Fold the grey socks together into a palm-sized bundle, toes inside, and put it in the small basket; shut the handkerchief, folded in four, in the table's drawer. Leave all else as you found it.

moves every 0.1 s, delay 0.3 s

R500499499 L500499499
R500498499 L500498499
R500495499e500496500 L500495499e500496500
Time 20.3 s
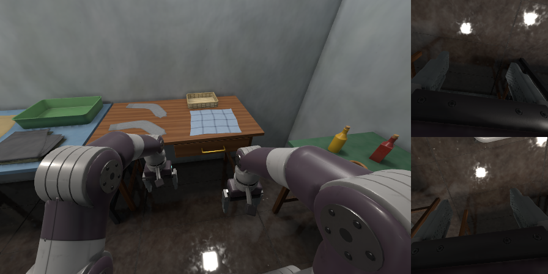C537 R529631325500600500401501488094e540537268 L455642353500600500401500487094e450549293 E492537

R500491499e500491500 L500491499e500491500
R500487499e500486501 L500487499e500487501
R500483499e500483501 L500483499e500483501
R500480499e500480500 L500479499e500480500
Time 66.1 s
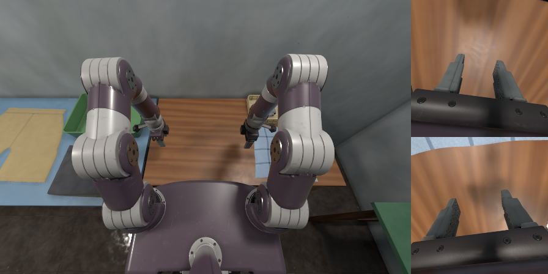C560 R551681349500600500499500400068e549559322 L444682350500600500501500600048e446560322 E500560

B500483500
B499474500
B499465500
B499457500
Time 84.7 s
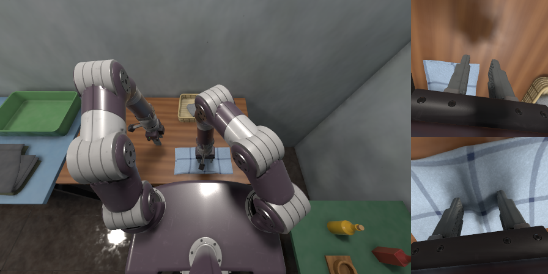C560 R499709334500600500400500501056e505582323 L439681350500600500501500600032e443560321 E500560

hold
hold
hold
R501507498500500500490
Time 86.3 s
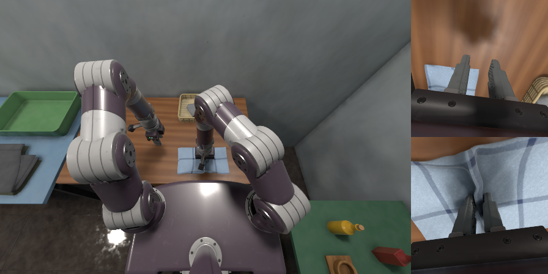C560 R498709334500600500400500501017e505582323 L439682350500600500501500600032e444561321 E500560

hold
hold
R500489498
R500473498
R500462499500500500495
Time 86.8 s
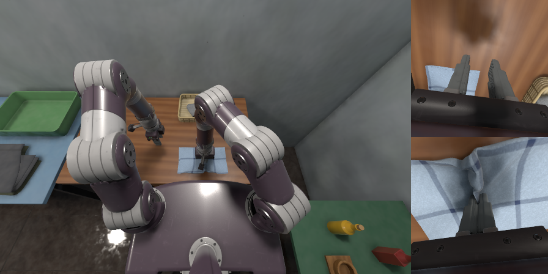C560 R498709333500600500400500501005e504582323 L439682350500600500501500600032e443561321 E500560

R501457499
R501454499
R501454499
R501455499
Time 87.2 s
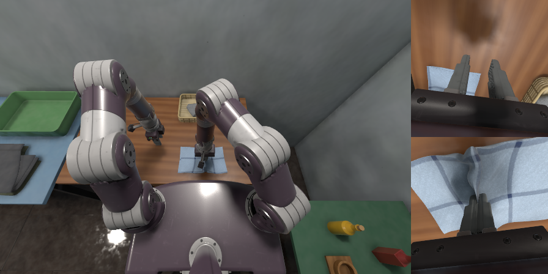C560 R498699333500600501400500501003e507573319 L439682350500600500501500600032e444560320 E500560

R502456500
R511462506
R521470513
R530482520
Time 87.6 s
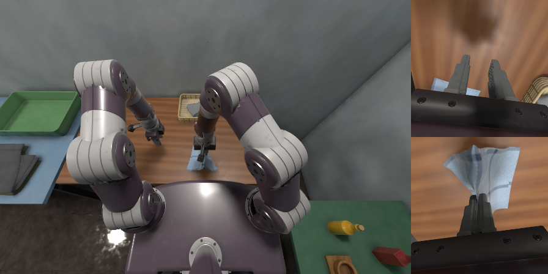C560 R498682333500600501400500501003e512557311 L439681350500600500501500600032e443560320 E500560

R536491524
R538495525
R538496525
R537496525
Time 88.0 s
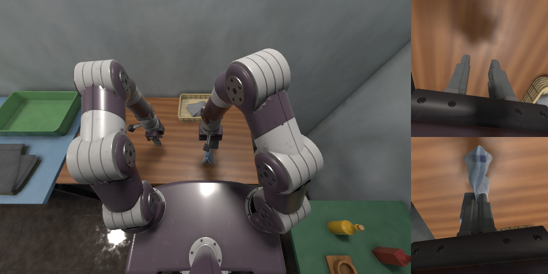C560 R506666339500600500400500501003e522548308 L439681350500600500501500600032e443560321 E500560

R537496524
R534496523
R529497519
R518498510
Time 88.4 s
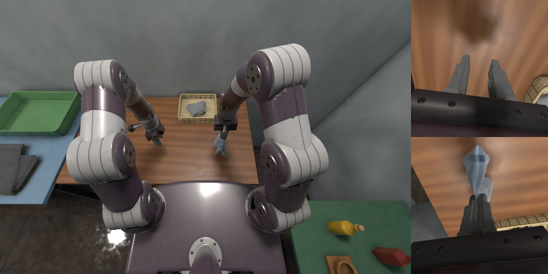C560 R522665349500600500400500501003e532549312 L439681350500600500501500600032e443560320 E500560

R506498503
hold
hold
hold
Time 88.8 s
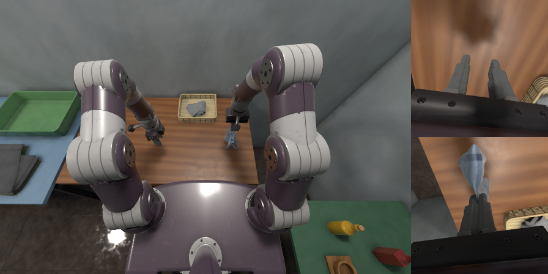C560 R534664357500600500400500501003e538550315 L439681350500600500501500600032e443560320 E500560

hold
hold
hold
hold
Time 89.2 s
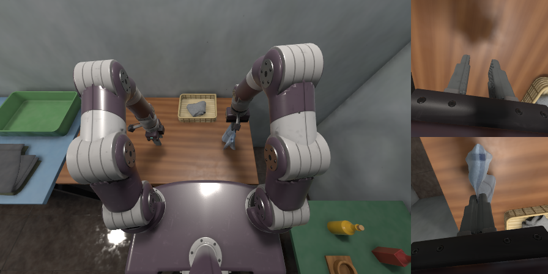C560 R534664357501600500400501501003e538550316 L439681350500600500501500600032e443560320 E500560

hold
hold
hold
hold
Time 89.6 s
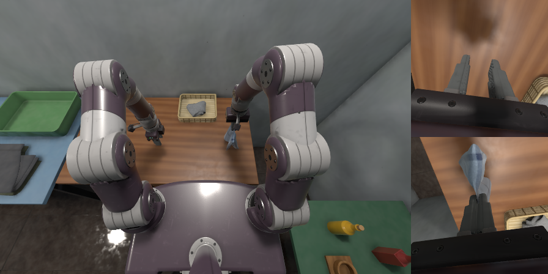C560 R534664357500600500400500501003e538550316 L439681350500600500501500600032e443560320 E500560

hold
hold
hold
hold
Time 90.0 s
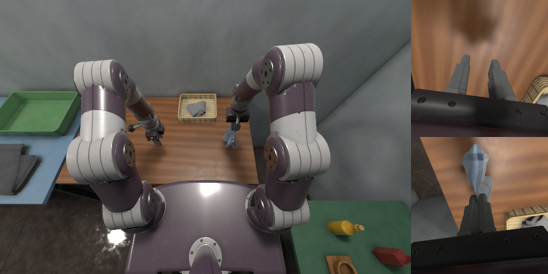C560 R534664357500600500400500501003e538550316 L439681350500600500501500600032e443560320 E500560

hold
hold
hold
hold
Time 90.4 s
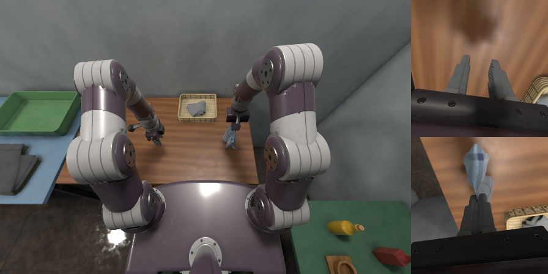C560 R534664357500600500400500501003e538550316 L439681350500600500501500600032e443560320 E500560

hold
hold
hold
hold
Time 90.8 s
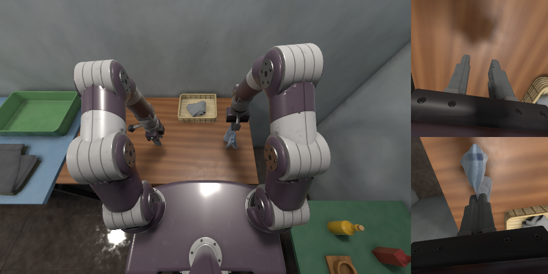C560 R534664357500600500400500501003e538550316 L439682350500600500501500600032e443560320 E500560

hold
hold
hold
hold
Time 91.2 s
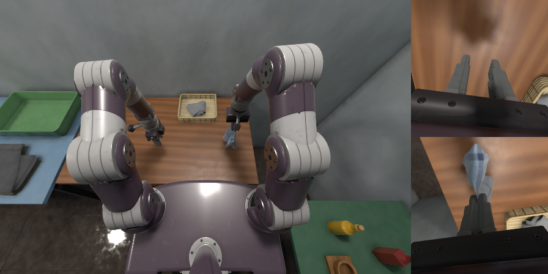C560 R534664357500600500400500501003e538550316 L439682350500600500501500600032e443560320 E500560

hold
hold
hold
hold
B499500500
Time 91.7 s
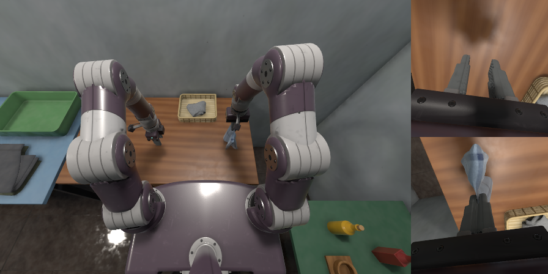C560 R534664357500600500400500501003e538550316 L439682350500600500501500600032e443560320 E500560

B494500500
B484501500
B473501500
B463501501
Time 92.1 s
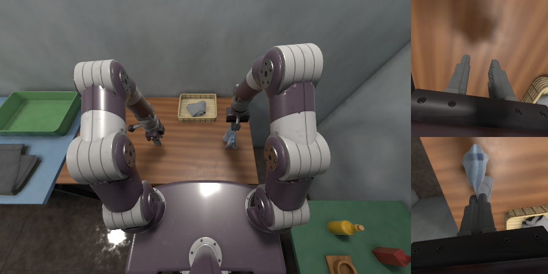C560 R534664357500600500400500501003e538550315 L439682349500600500501500600032e443560320 E500560

B454502501
B446503500
B440503500
B436502501
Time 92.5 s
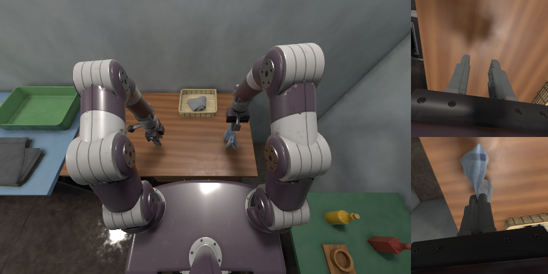C560 R534664356500600500400500501003e538549313 L439682348500600500501500600032e443560318 E500560

B434502501
B434503501
B435503501
B438503501
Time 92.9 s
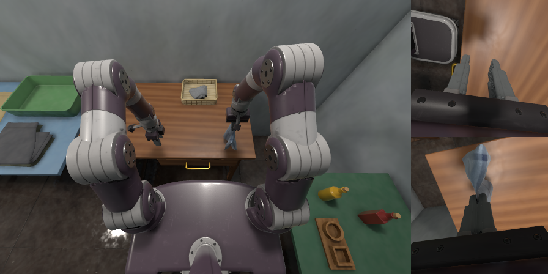C560 R534664357501600500400501501003e539550319 L439682349500600500501500600032e444560323 E500560

L500500500 B443503500
B450502500
B458502501
B468501501
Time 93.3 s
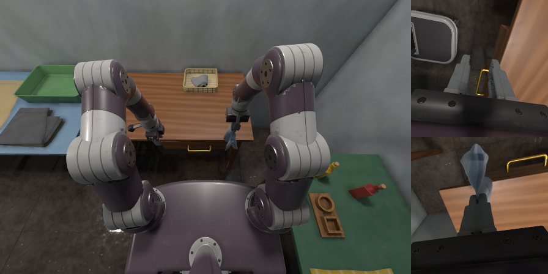C560 R534663358500600500400500501003e539550320 L439681350500600500501500600032e444560324 E500560

B478501500
B489501500
hold
hold
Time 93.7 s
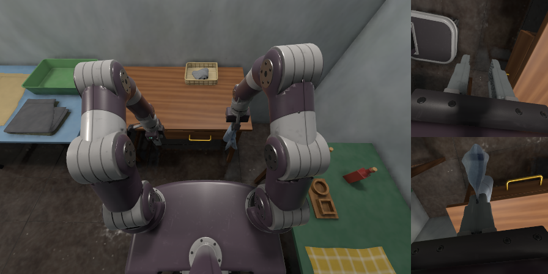C560 R534663358501600501400501501003e538550318 L439681351500600500501500600032e443561323 E500560

hold
hold
hold
hold
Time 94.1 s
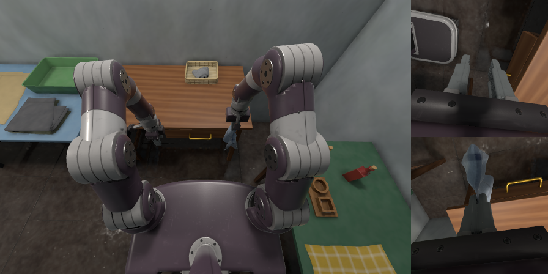C560 R534664357501600500400501501003e538550315 L439682350500600500501500600032e443561320 E500560

hold
hold
hold
hold
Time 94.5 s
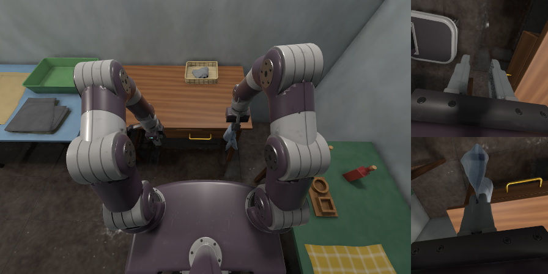C560 R534663357500600500400500501003e538550316 L439681350500600500501500600032e443560321 E500560

hold
hold
hold
L515505507503500500508
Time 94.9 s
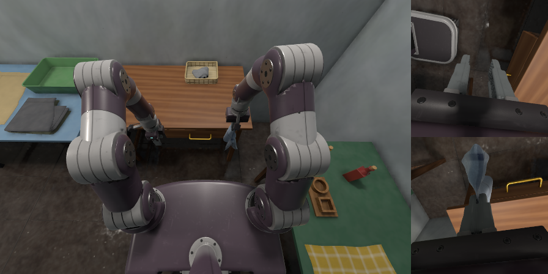C560 R534664357500600500400500501003e538550316 L439682350500600500501500600032e443560320 E500560

L530512515506500500500
L540515519507500500500
L546516521509500499500
L548517522510500497500
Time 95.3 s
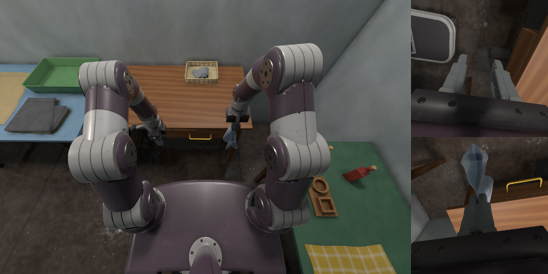C560 R534664357501600500400501501003e539550316 L443683352500600503501497600040e445561321 E500560

L547518522509501496500
L546519522508501496500
L545521522508500496500
Re500501500 L536527519507500497500e523529515
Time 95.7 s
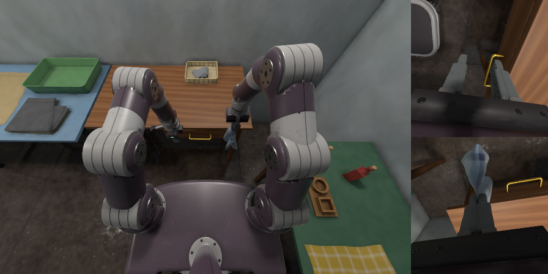C560 R534664357500600500400500501003e538550315 L462691361502599514501486599040e457568325 E500560

L525533517505500498500e517535518
L515538514
L509539512
Re500501502 L505537510e502541503
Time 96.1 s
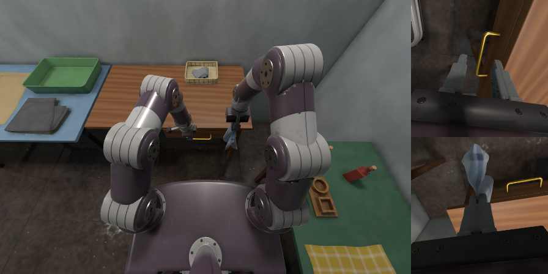C560 R534664357500600500400500501003e538550315 L478703370506597523501476597040e467579331 E500560

Re500501503 L504533508e499541496
Re499500502 L503529507e499536496
L502526507501500500500
L502523506
